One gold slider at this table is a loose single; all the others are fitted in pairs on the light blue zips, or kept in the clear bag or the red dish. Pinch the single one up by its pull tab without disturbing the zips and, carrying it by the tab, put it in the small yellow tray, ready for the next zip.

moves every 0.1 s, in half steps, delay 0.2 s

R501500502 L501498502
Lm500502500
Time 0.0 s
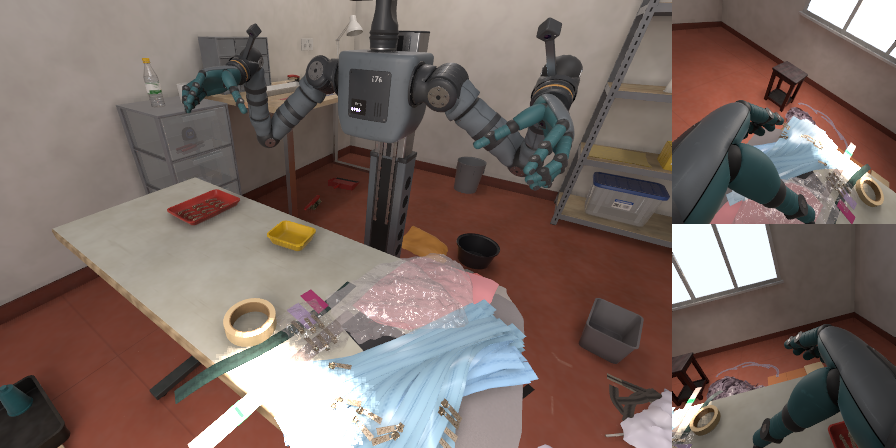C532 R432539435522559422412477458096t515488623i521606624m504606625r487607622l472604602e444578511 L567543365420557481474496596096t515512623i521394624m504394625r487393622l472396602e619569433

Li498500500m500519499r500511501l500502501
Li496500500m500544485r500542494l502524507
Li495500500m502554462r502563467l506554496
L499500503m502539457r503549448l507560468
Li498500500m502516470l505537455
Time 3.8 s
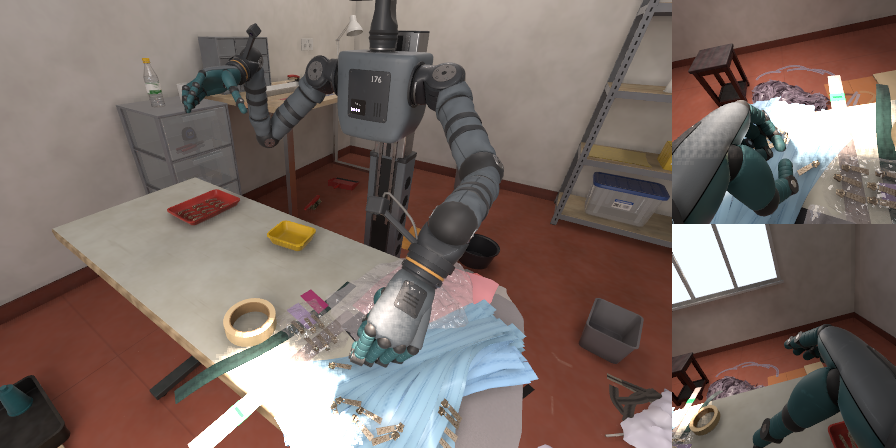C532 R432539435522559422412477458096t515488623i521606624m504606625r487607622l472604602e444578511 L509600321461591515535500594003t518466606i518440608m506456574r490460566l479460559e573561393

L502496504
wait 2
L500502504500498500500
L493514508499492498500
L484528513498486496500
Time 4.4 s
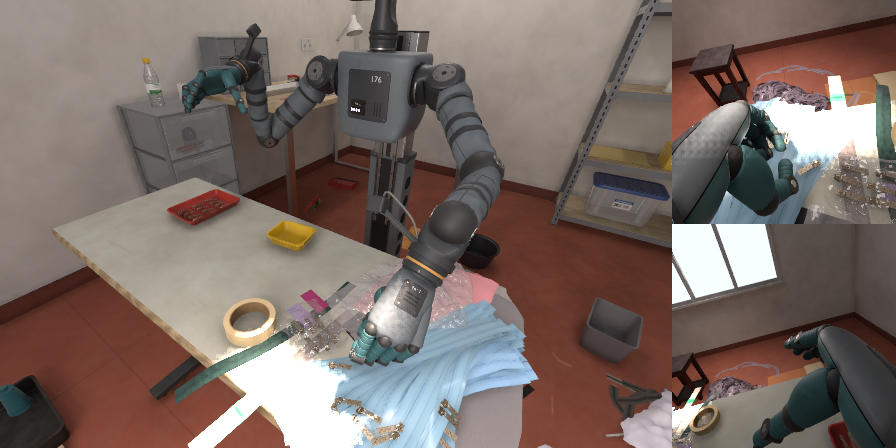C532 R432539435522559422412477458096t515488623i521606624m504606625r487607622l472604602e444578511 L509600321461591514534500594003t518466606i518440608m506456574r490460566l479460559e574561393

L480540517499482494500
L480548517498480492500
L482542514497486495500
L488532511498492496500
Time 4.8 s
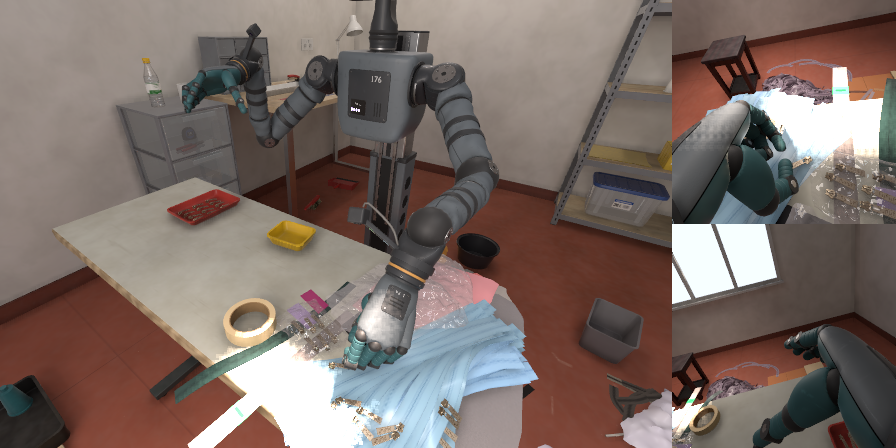C532 R432539435522559422412477458096t515488623i521606624m504606625r487607622l472604602e444578511 L505609324463593508522500598003t518466606i518440608m506456574r490460566l479461559e572565395

L495516507
hold
hold
L501504497498502487500
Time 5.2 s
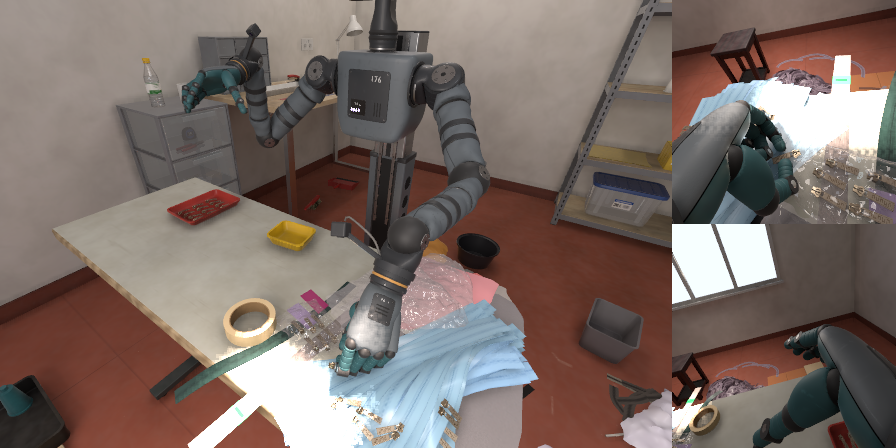C532 R432539435522559422412477458096t515488623i521606624m504606625r487607622l472604602e444578511 L503613325465593507518500598003t518466606i518440608m506456574r490460566l479461559e570567396

L499508494497502477500
L496508493495500473500
L499508494494500474500
L501508497496500484500
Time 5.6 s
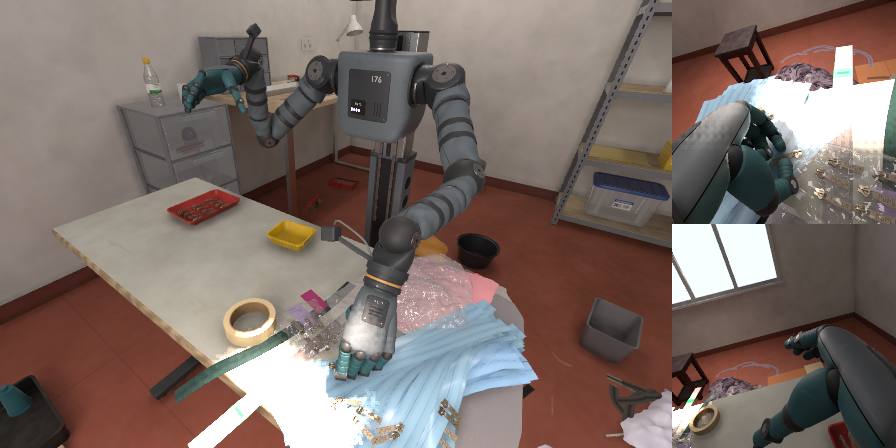C532 R432539435522559422412477458096t515488623i521606624m504606625r487607622l472604602e444578511 L503615323475597505519499598003t518466606i518440608m506456574r490460566l479461559e567566395

L502508499
L503506501
L501504502
L502504504
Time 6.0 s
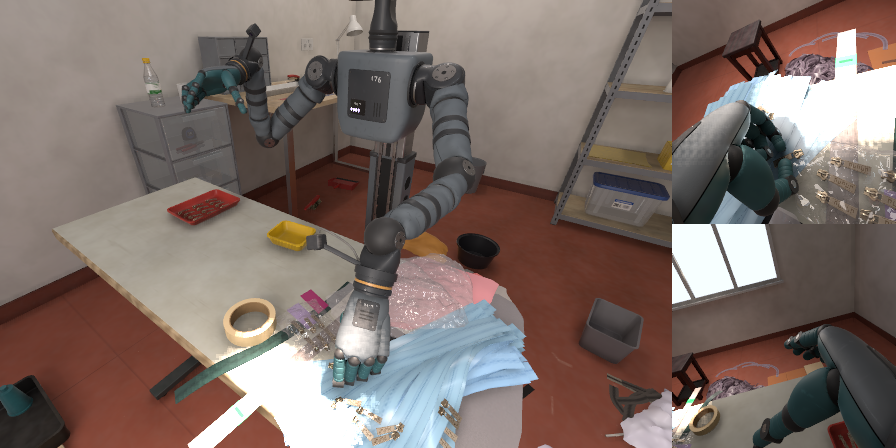C532 R432539435522559422412477458096t515488623i521606624m504606625r487607622l472604602e444578511 L503617322485599504519499598003t518466606i518440608m506456574r490460566l479461559e561564395

hold
hold
Lt500498500i500503500
Lt500495500i501505500
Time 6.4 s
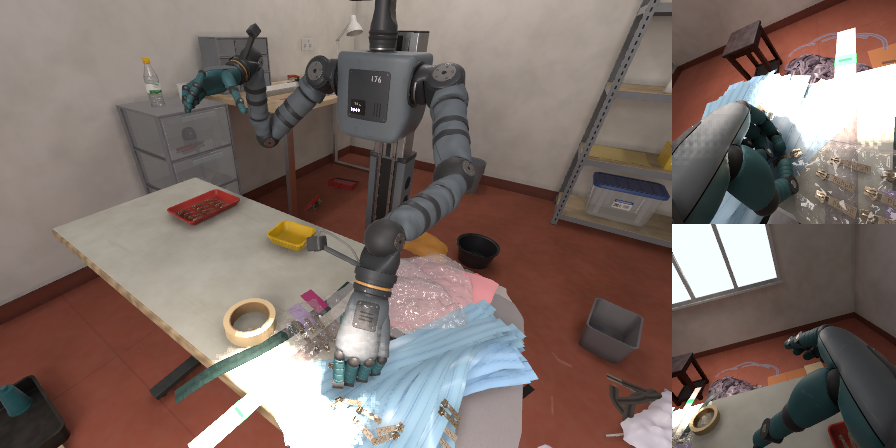C532 R432539435522559422412477458096t515488623i521606624m504606625r487607622l472604602e444578511 L503617322485599503519500598003t518466606i518440608m506456574r490460566l479461559e561564395

hold
Li501505500
L501500502t500502500i500501500
Lt500499498i500504498m500500498r500499498l500500499
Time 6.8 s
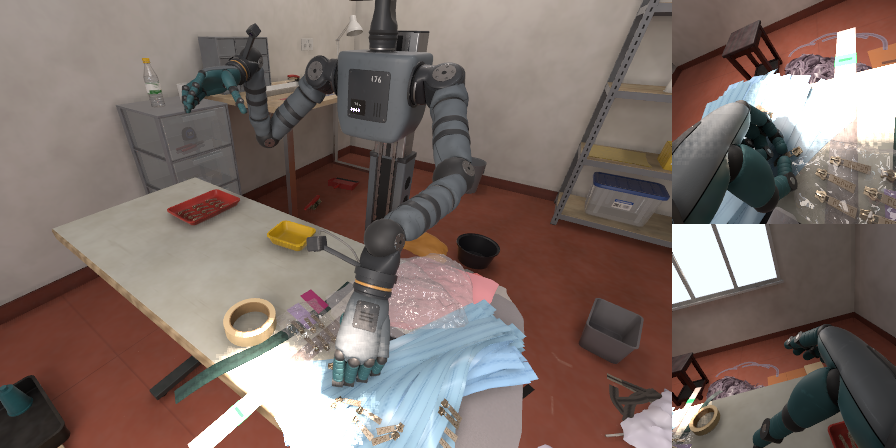C532 R432539435522559422412477458096t515488623i521606624m504606625r487607622l472604602e444578511 L503617322485599503519500598000t518463606i519444608m506456574r490460566l479461559e561564395

Lt500496497i500505497m500500497r500500497l500500497
Lm500500497r500500497
Lm500500497r500500497l500500497
Lm500500497r500500497
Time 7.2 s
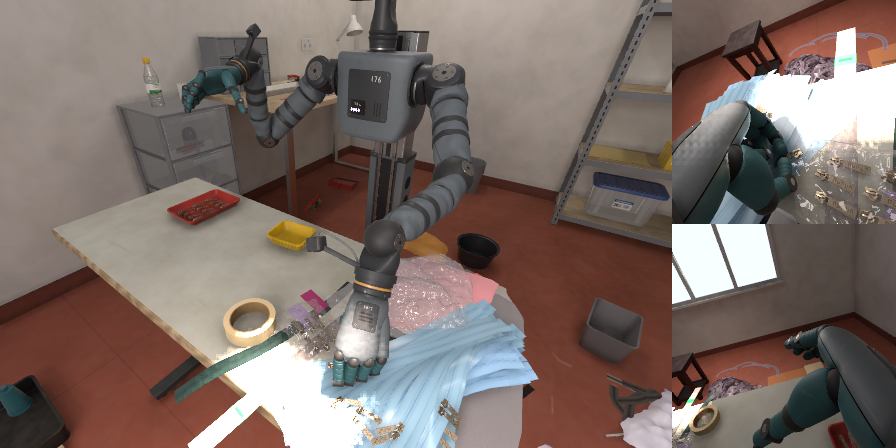C532 R432539435522559422412477458096t515488623i521606624m504606625r487607622l472604602e444578511 L503617322485599503519500598000t517464606i519446608m507456572r490460563l479460557e561564395

Lt501496498m500500497r500500497l500500498
Lm500500497r500500497l500499498
L504494503499502498500
L505490504m500500497r499499498l500499498
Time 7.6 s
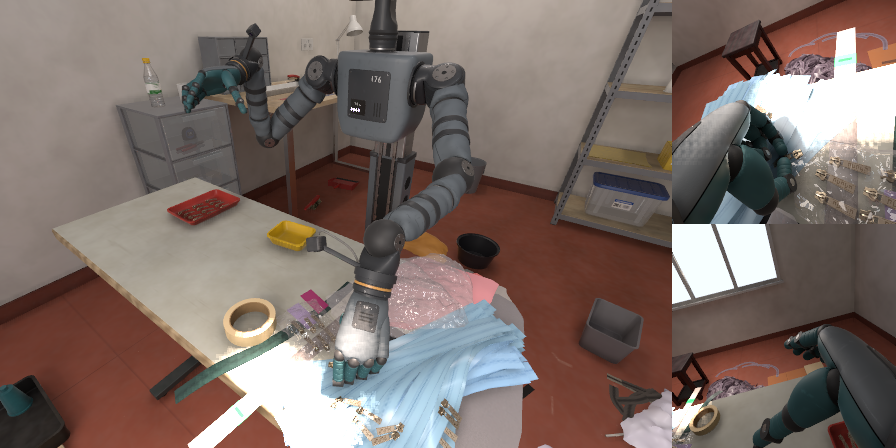C532 R432539435522559422412477458096t515488623i521606624m504606625r487607622l472604602e444578511 L503617322485599503519500598000t517464606i519446608m507456568r491460560l479460554e561564395

L502484504498500501500
L501478502
L503474501m500499499r500498499
L501474502
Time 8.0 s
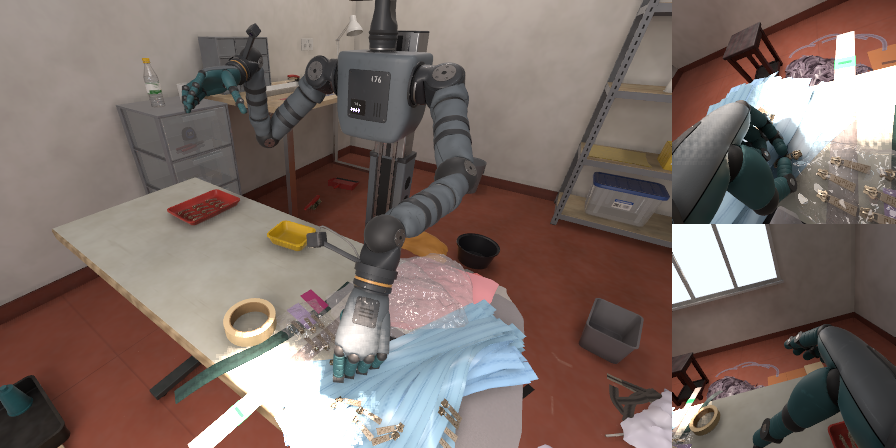C532 R432539435522559422412477458096t515488623i521606624m504606625r487607622l472604602e444578511 L503615323485599503520500598000t517464606i519446608m507456565r490459558l478459553e562564395

L502484504
hold
L501498502
hold
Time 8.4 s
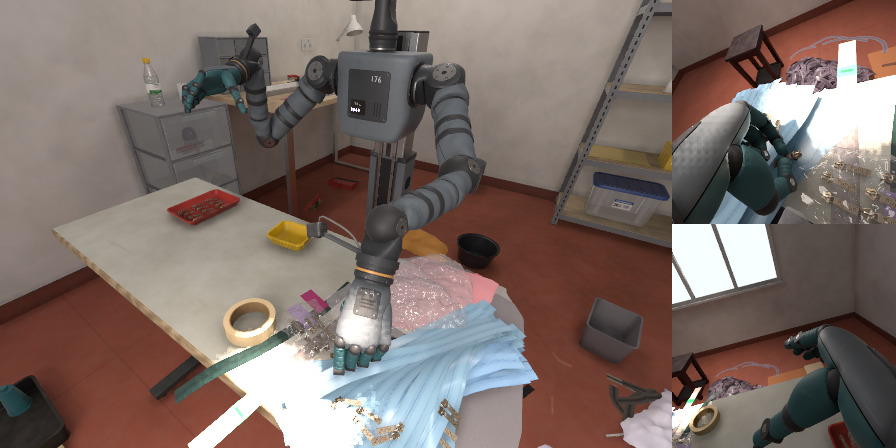C532 R432539435522559422412477458096t515488623i521606624m504606625r487607622l472604602e444578511 L503611323485599503519500598000t517464606i519446608m507455564r490458557l478459552e563563394

hold
L501508502
L501518502
L501522502
L501522502
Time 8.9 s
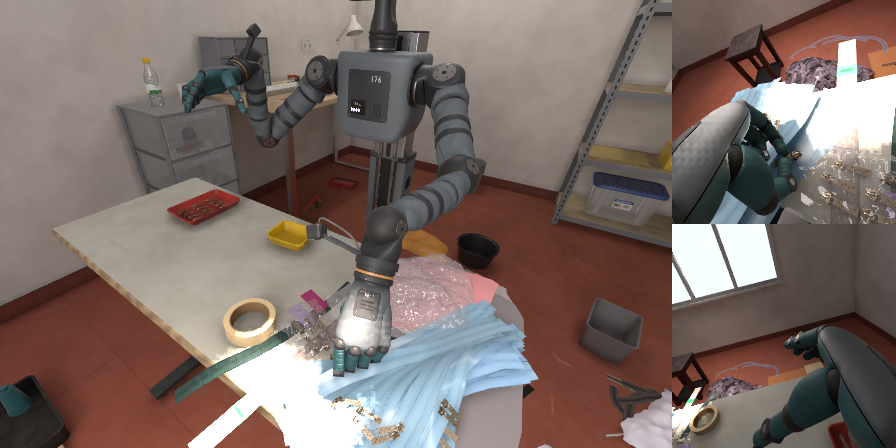C532 R432539435522559422412477458096t515488623i521606624m504606625r487607622l472604602e444578511 L503613322485599503519500598000t517464606i519446608m507455564r490458557l478459552e562564394

L502516504
L503508505
L505502509
L505500511
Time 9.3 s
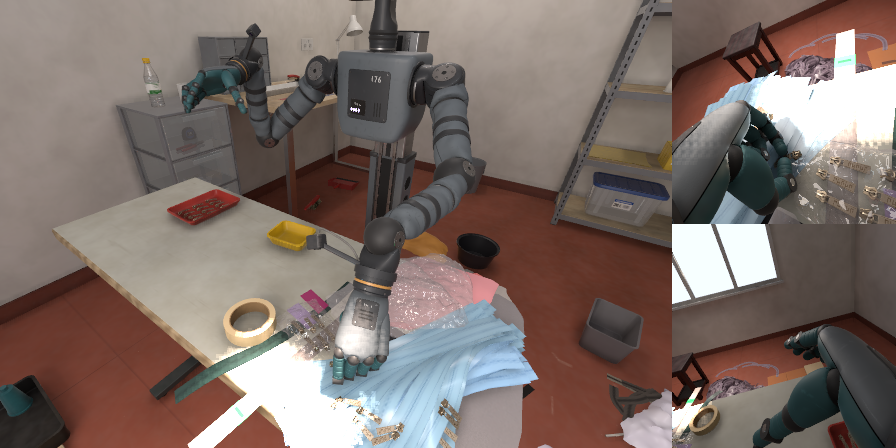C532 R432539435522559422412477458096t515488623i521606624m504606625r487607622l472604602e444578511 L503617323485599503520500598000t517464606i519446608m507455564r490458557l478459552e562565395

L506498512
L505494511
L505490509
L504484507502500499500
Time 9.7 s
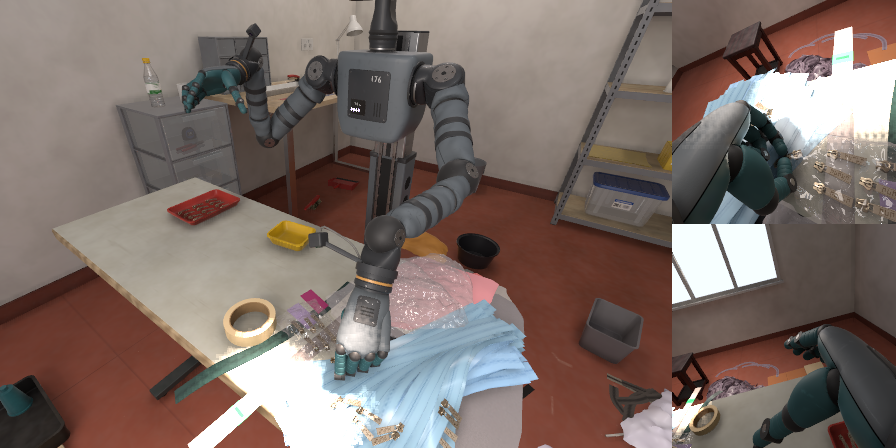C532 R432539435522559422412477458096t515488623i521606624m504606625r487607622l472604602e444578511 L504617324485599503519500598000t517464606i519446608m507455564r490458557l478459552e564566395

L503478505
L502472504e505488493
L503474505e505488493
L499478507
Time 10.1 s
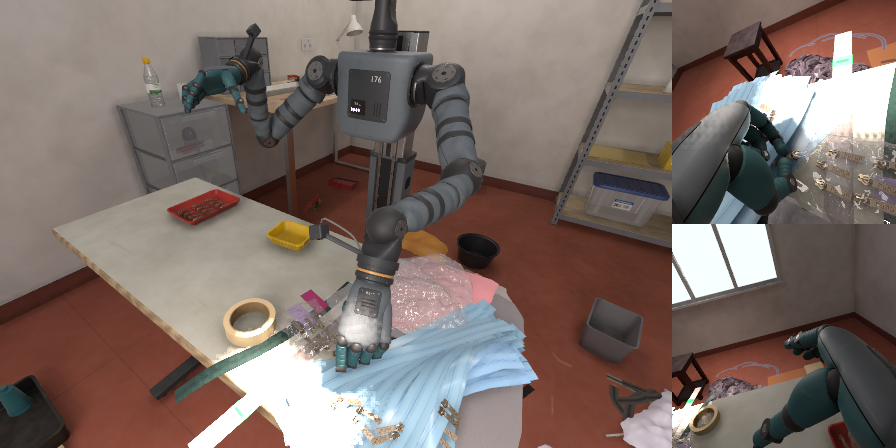C532 R432539435522559422412477458096t515488623i521606624m504606625r487607622l472604602e444578511 L504613325486599503519500598000t517464606i519446608m507455564r490458557l478459552e565565395

L500486504
hold
hold
hold
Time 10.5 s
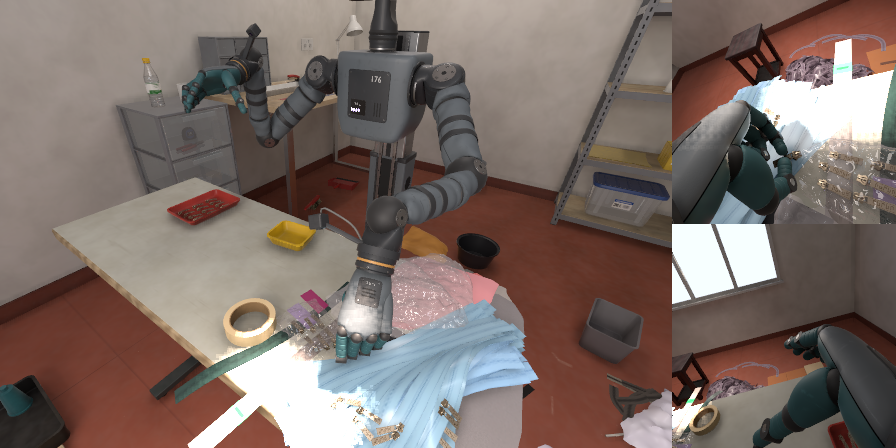C532 R432539435522559422412477458096t515488623i521606624m504606625r487607622l472604602e444578511 L504609326486599503519500598000t517464606i519446608m507455564r490458557l478459552e567564394

hold
L507490496499500503500
L511480490501500506500
L511466495502500508500
L505458506503502510500
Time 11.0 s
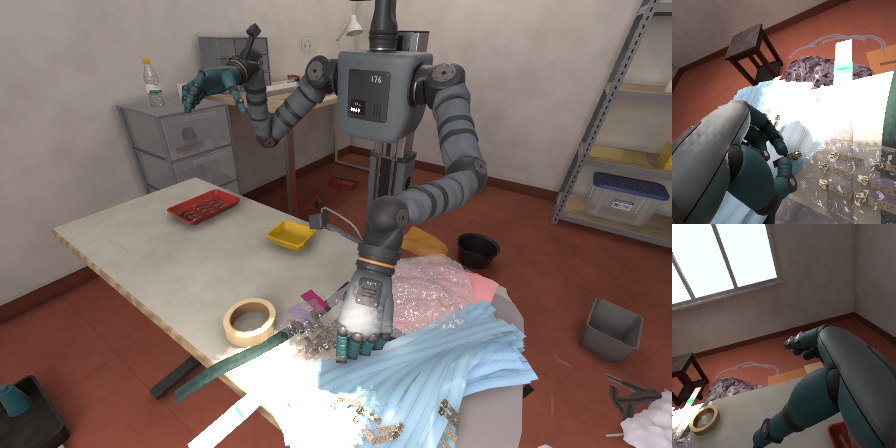C532 R432539435522559422412477458096t515488623i521606624m504606625r487607622l472604602e444578511 L505608325484599503519500598000t517464606i519446608m507455564r490458557l478459552e568563394

L499462521503514510500
L492472533503526510500
L487478545505532511500
L480484557507536510500
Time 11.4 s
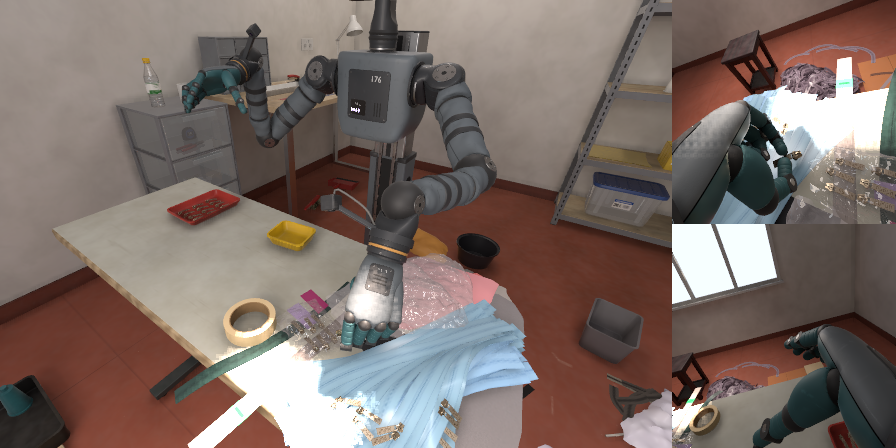C532 R432539435522559422412477458096t515488623i521606624m504606625r487607622l472604602e444578511 L505600327478597507526500596000t517464606i519446608m507455564r490458557l478459552e573562393

L475488569507536510500
L471490580505536511500
L467494589505536511500
L463496595507536510500
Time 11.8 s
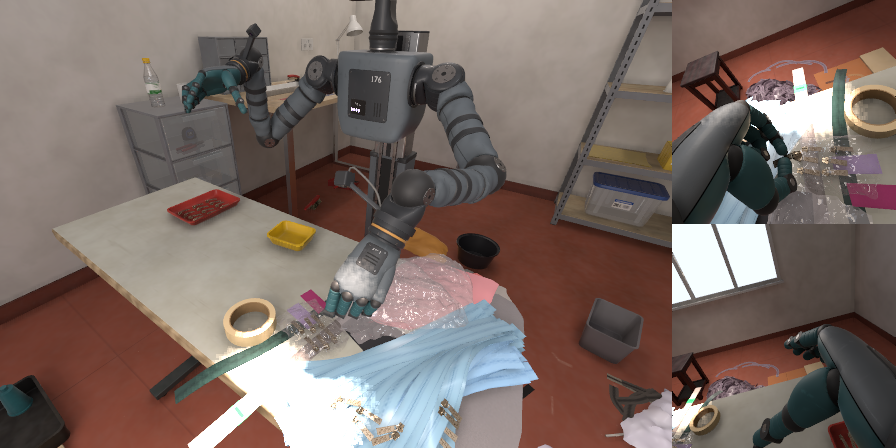C532 R432539435522559422412477458096t515488623i521606624m504606625r487607622l472604602e444578511 L500597341474595517551498586000t517464606i519446608m507455564r490458557l478459552e578564395

L461500599506536508500e502512508
L460502601502534508500
L461504603494532501500
L459504604487530496500
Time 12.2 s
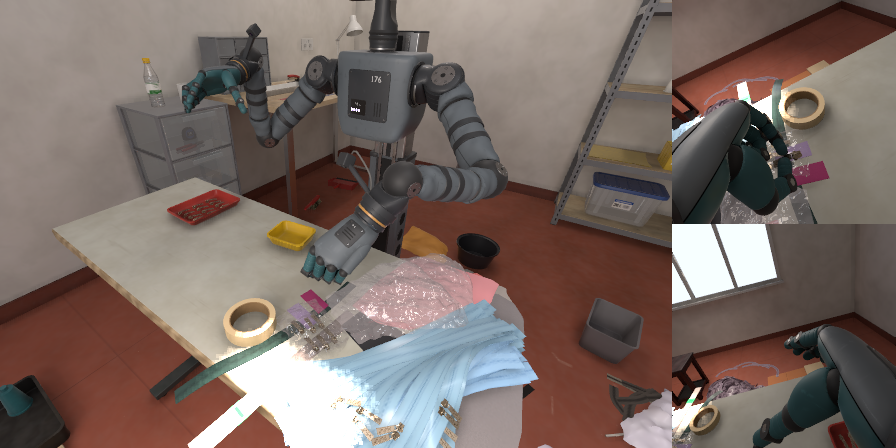C532 R432539435522559422412477458096t515488623i521606624m504606625r487607622l472604602e444578511 L492596360473593527570500571000t517464606i519446608m507455564r490458557l478459552e579566397

L457506605483530493500
L458510602483532493500
L460512597483532493500
L464516592482532491500
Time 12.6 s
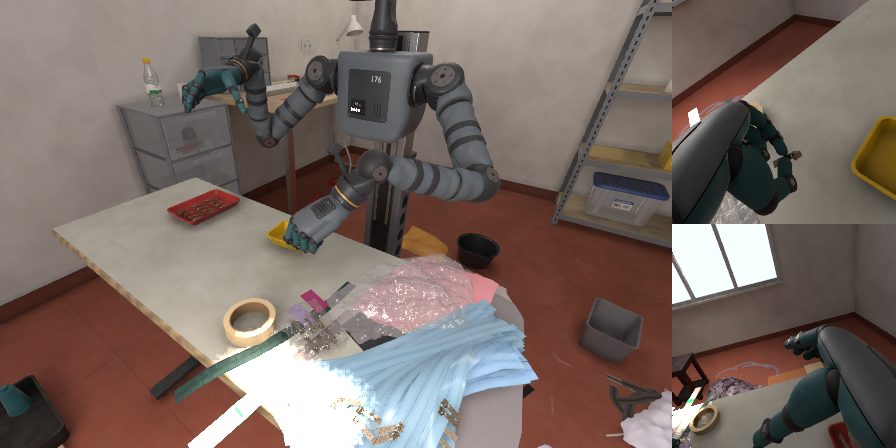C532 R432539435522559422412477458096t515488623i521606624m504606625r487607622l472604602e444578511 L482598385483596523587504549000t517464606i519446608m507455564r490458557l478459552e574571399

L469520581480532492500
L474522567481530494500
L482522552483528493500
L490522537486526494500
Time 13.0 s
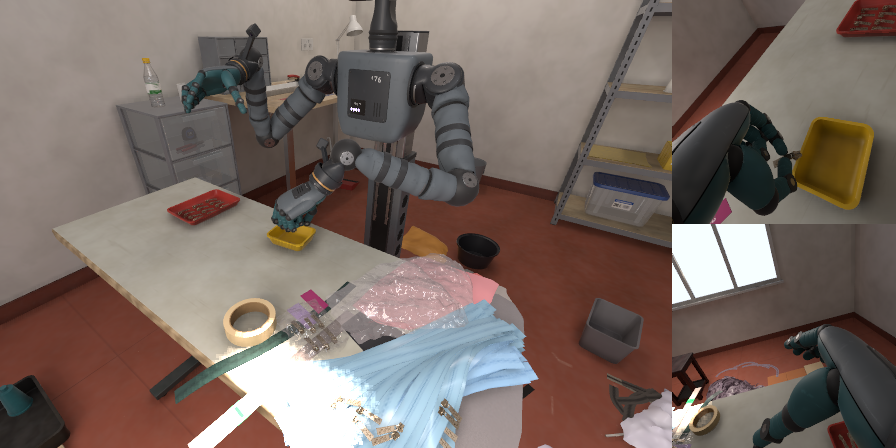C532 R432539435522559422412477458096t515488623i521606624m504606625r487607622l472604602e444578511 L475602402493599513596503529000t517464606i519446608m507455564r490458557l478459552e566573400

L495520521488522495500
L498516510490516498500
L501508502495510498500
L503502501
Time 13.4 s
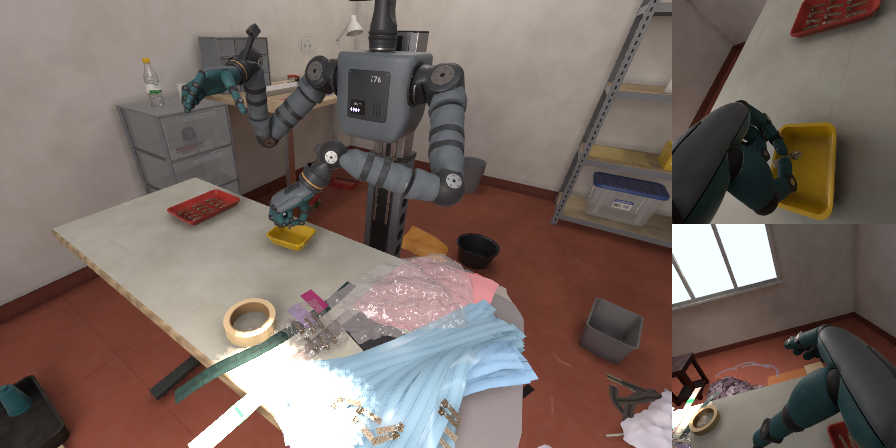C532 R432539435522559422412477458096t515488623i521606624m504606625r487607622l472604602e444578511 L472607410499600502600501510000t517464606i519446608m507455564r490458557l478459552e561574401

hold
hold
L504510503501498502500
L505522504
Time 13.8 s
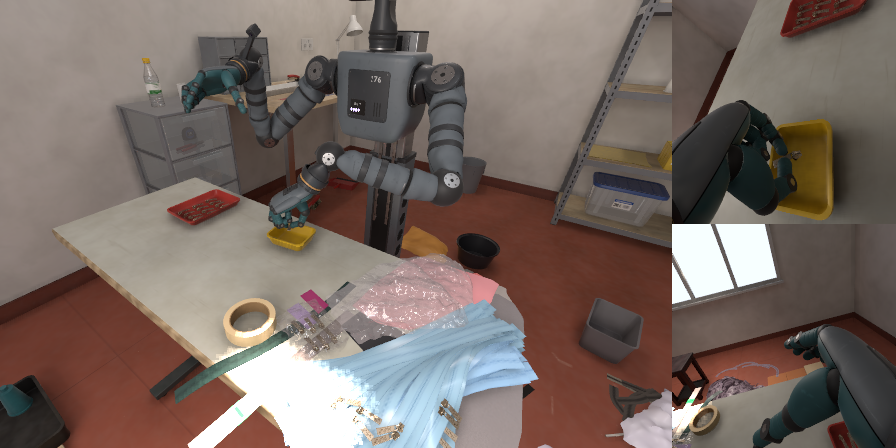C532 R432539435522559422412477458096t515488623i521606624m504606625r487607622l472604602e444578511 L471608410500600500600500505000t517464606i519446608m507455564r490458557l478459552e560573401

L504530503
L503530501
L503524501
L503516501
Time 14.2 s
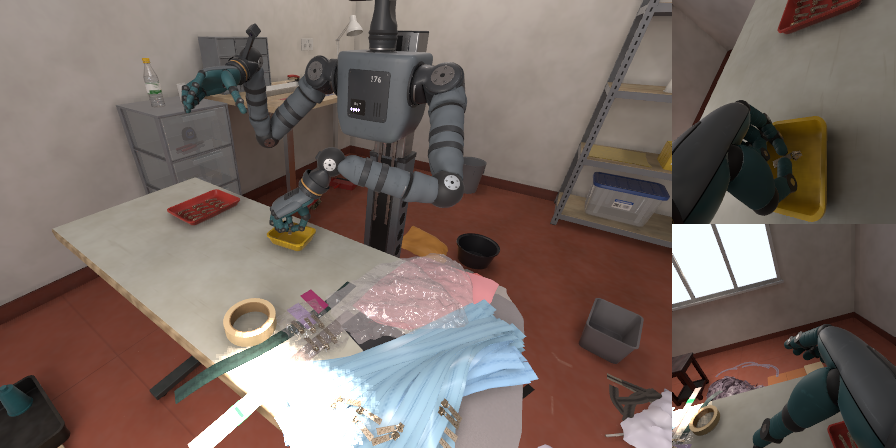C532 R432539435522559422412477458096t515488623i521606624m504606625r487607622l472604602e444578511 L472613411500600500600500506000t517464606i519446608m507455564r490458557l478459552e561576403

L503508501
hold
hold
Lt501497499i501503499
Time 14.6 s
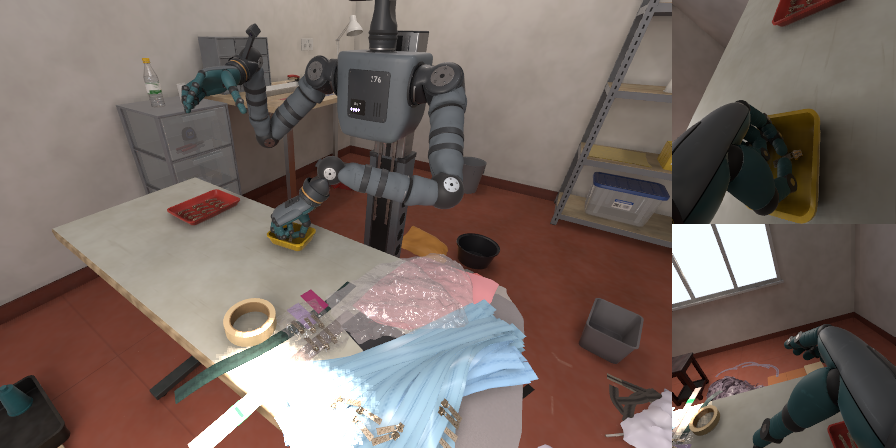C532 R432539435522559422412477458096t515488623i521606624m504606625r487607622l472604602e444578511 L472616411500600500600500506000t517464606i519446608m507455564r490458557l478459552e562577404

L501496502t500499500i500501500
L503482501t500501500i500499500
L504462500t500500499
L507442501498500501500t500501500
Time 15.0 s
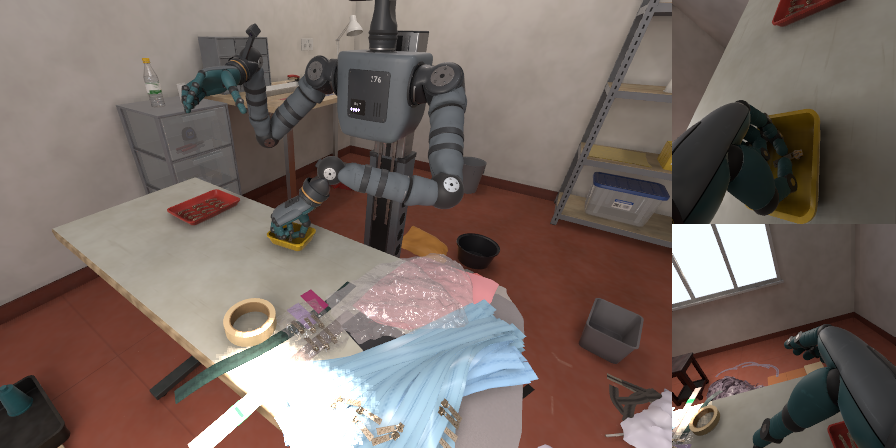C532 R432539435522559422412477458096t515488623i521606624m504606625r487607622l472604602e444578511 L472616411500600500600500506000t517464607i519446608m507455564r490458557l478459552e562576403

L508428503497500504500t500506502i499493500m500501503r500500502l500500502
L512428505494500514500t500510501i498487500m500501507r500503504l500500503
L520438508489500526500t500511500i498486500m500501507r500502506l500501503
L531448513485500532500t500507500m500500505l500500503
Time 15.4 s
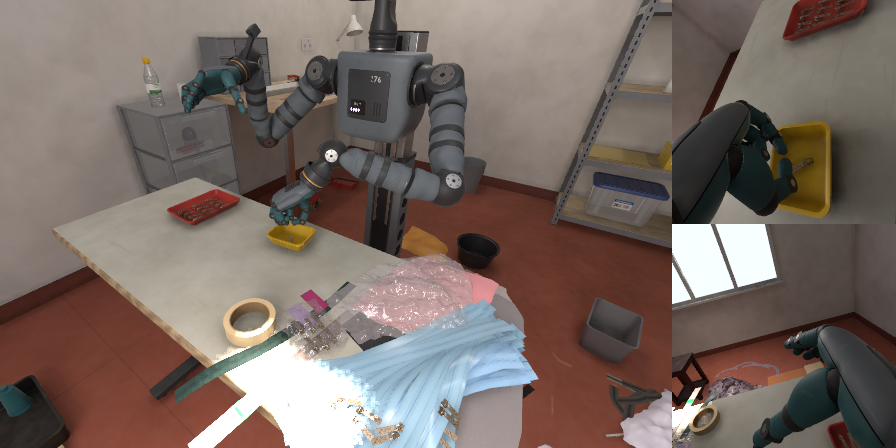C532 R432539435522558422412477458096t515488623i521606624m504606625r487607622l472604602e444578511 L472602411497600498600503506004t517468607i518441608m507456566r490458558l478459553e562573400

L539454516485500532500t500502499m500500503r500499503l500500502
L547460521487500531500t500500499r500500502
L552468523489500530500r500500502l500500501
L552474523490500525500
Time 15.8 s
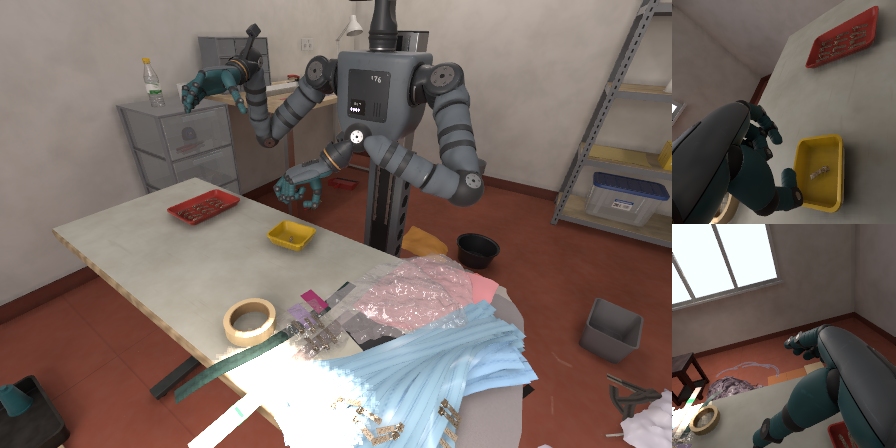C532 R432539435522558422412477458096t515488623i521606624m504606625r487607622l472604602e444578511 L479590414473595487596528504018t517476607i517430608m507457573r490459564l478459557e577574402

L544482520491502518500r500500501e565490516
L524492512494502510500l501501501e537490506
L509498504499500503500
Ll501501502
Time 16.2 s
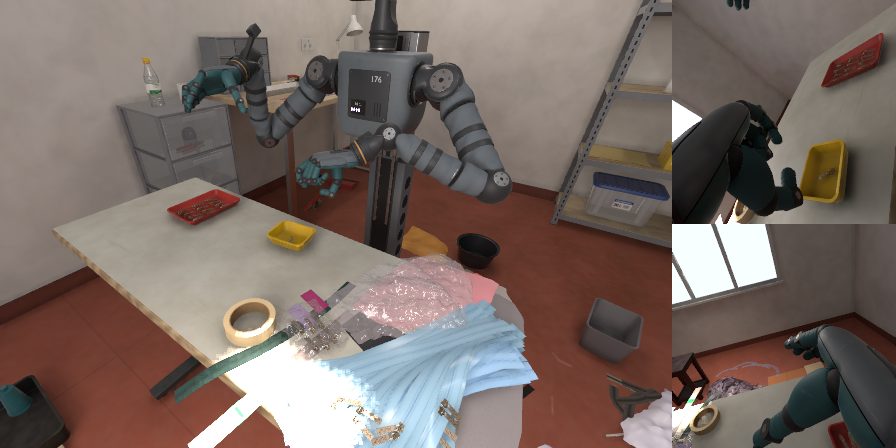C532 R432539435522558422412477458096t515488623i521606624m504606625r487607622l472604602e444578511 L488585418457588481590544501018t517476606i517430608m507457574r490460566l478459558e591573406

L500500500l500501501
hold
hold
hold
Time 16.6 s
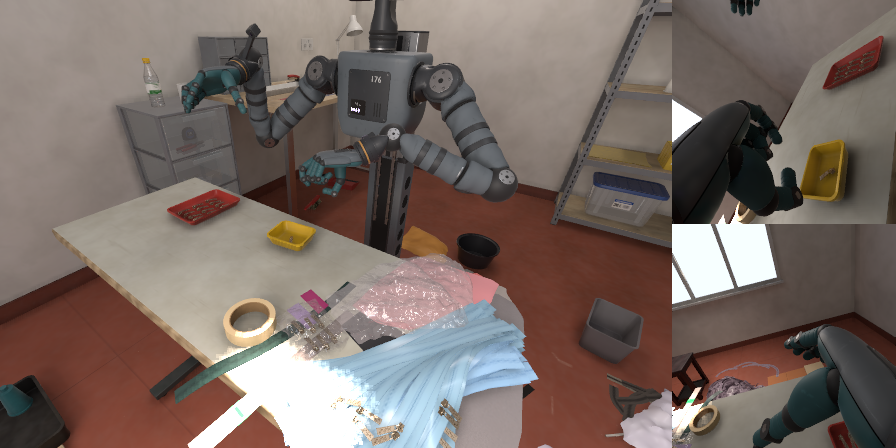C532 R432539435522559422412478458096t515488623i521606624m504606625r487607622l472604602e444578511 L488585418457588481590544502018t517476606i517430608m507457574r490460566l479461559e591573406

Ll501500500
hold
hold
hold
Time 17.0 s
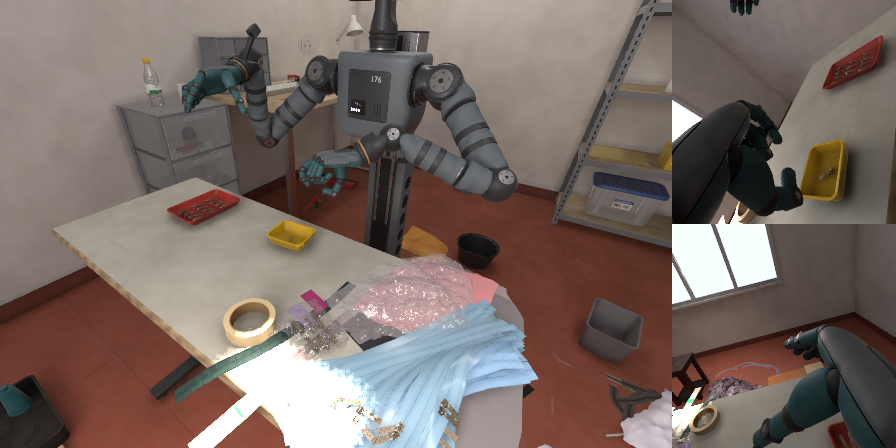C532 R432539435522559422412477458096t515488623i521606624m504606625r487607622l472604602e444578511 L488585418457588481590544501018t517476606i517430608m507457574r490460566l479461559e591573406

hold
hold
hold
hold
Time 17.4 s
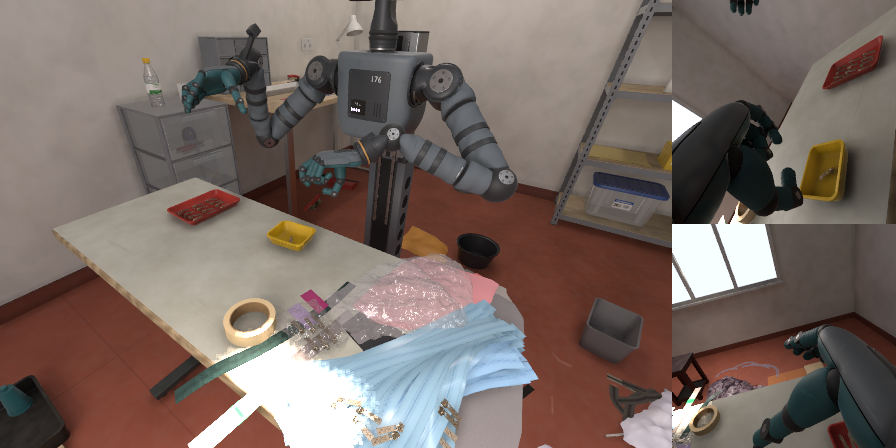C532 R432539435522559422412477458096t515488623i521606624m504606625r487607622l472604602e444578511 L488585418457588481590544501018t517476606i517430608m507457574r490460566l479461559e591573406

done
